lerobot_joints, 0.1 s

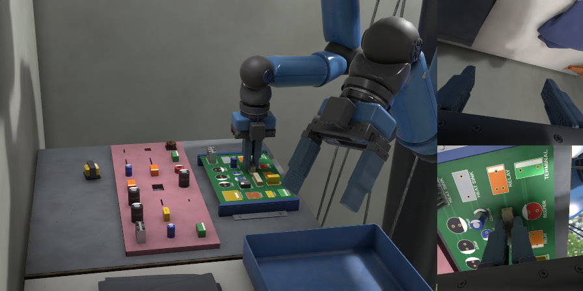R joints -9 -23 123 0 -100 -59, 290 -182 45, 0 0 -100, -93 37 0, 11. L joints 17 20 118 0 -94 -17, 606 379 315, 65 20 -73, -7 98 20, 94. Torso joints 735. Base. Camera 1129 908 700, -52 -75 -41, -83 55 3
{"right_j1.pos": -9.5, "right_j2.pos": -22.9, "right_j3.pos": 122.8, "right_j4.pos": -0.3, "right_j5.pos": -99.9, "right_j6.pos": -58.9, "right_grip.pos": 12, "left_j1.pos": 17.3, "left_j2.pos": 19.7, "left_j3.pos": 117.6, "left_j4.pos": 0.2, "left_j5.pos": -94.4, "left_j6.pos": -17.4, "left_grip.pos": 100, "t1.pos": 735.3, "forward.pos": 0.0, "left.pos": 0.0, "turn_left.pos": 0.0}

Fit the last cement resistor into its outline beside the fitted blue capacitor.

{"right_j1.pos": -9.5, "right_j2.pos": -22.9, "right_j3.pos": 122.0, "right_j4.pos": -0.2, "right_j5.pos": -99.1, "right_j6.pos": -58.9, "right_grip.pos": 9, "left_j1.pos": 17.3, "left_j2.pos": 19.7, "left_j3.pos": 117.6, "left_j4.pos": 0.2, "left_j5.pos": -94.4, "left_j6.pos": -17.4, "left_grip.pos": 100, "t1.pos": 735.4, "forward.pos": 0.0, "left.pos": 0.0, "turn_left.pos": 0.0}
